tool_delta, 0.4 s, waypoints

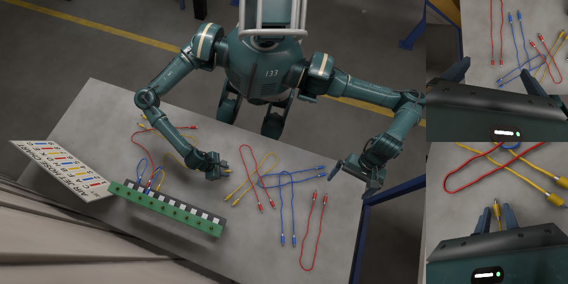R 21 1117 355, 59 81 4, 5 1 -100, 28. L 426 897 226, -18 93 -31, -84 1 54, 110. Base. Camera 1935, -3 91 40, 100 3 0

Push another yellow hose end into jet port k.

R500500501500500500472 L500500500 B500500500
